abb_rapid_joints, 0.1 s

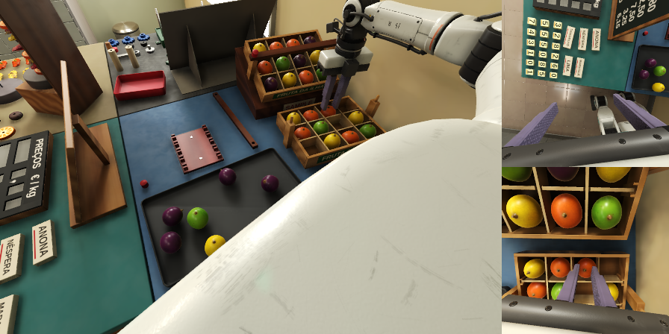R joints 66 79 -70 65 -92 84 15, 408 -638 62, 0 0 -100, -50 -87 0, 27. L joints 128 58 -104 117 117 -98 59, 364 249 279, 0 0 -100, 0 -100 0, 128. Torso joints 353. Base. Head -42 52. Camera 126 -50 515, 46 -41 -79, -67 -74 0
T_ROB_R: MoveAbsJ [65.6,78.9,-70.3,64.9,-92.5,83.9,15.3], vmax, fine, tool0;
T_ROB_R: g_MoveTo 27.0;
T_ROB_L: MoveAbsJ [128.4,57.7,-103.6,117.1,116.7,-98.0,59.0], vmax, fine, tool0;
T_ROB_L: g_MoveTo 128.0;
Set_torso [353.4];
Set_base [0.0,0.0,0.0];
Set_head [-42.0,52.0];

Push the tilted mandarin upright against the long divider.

T_ROB_R: MoveAbsJ [66.4,79.2,-69.7,65.1,-92.5,85.2,9.2], vmax, fine, tool0;
Set_head [-41.8,52.0];
